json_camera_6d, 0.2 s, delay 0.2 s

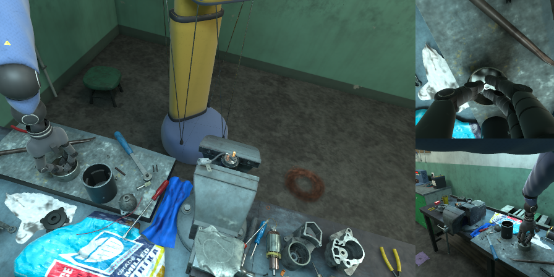R -503 94 846, -13 63 76, 63 -54 56, 0, tips 0 -12 177, 15 9 178, -15 8 178. Camera 861, 13 -63 -76
{"arm": {"position": [-0.503, 0.094, 0.846], "rotation": [-0.767, -0.551, 0.329, 0.629, -0.543, 0.557], "gripper": 0.000, "thumb": [0.000, -0.012, 0.177], "index": [0.015, 0.009, 0.178], "middle": [-0.015, 0.008, 0.178]}}

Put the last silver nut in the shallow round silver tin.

{"arm": {"position": [-0.504, 0.095, 0.849], "rotation": [-0.767, -0.550, 0.332, 0.629, -0.541, 0.558], "gripper": 0.007, "thumb": [0.000, -0.016, 0.177], "index": [0.015, 0.015, 0.178], "middle": [-0.015, 0.015, 0.178]}}
